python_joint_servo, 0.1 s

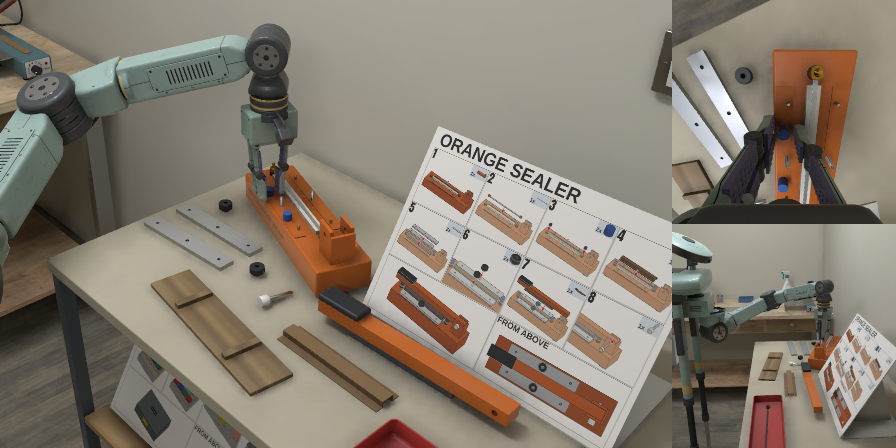R joints -38 106 76 83 75 105 64, 768 -53 917, 0 0 -100, 92 -39 0, 24. Torso joints 531. Base. Camera -86 -970 1630, 63 56 -53, 68 -73 3
arm.servo_j([-0.668, 1.856, 1.326, 1.451, 1.302, 1.838, 1.116])
arm.gripper.move(0.024)
torso.move(0.531)
base.move(0.000, 0.000, 0.000)

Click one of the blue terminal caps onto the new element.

arm.servo_j([-0.669, 1.858, 1.327, 1.457, 1.307, 1.835, 1.113])
arm.gripper.move(0.008)
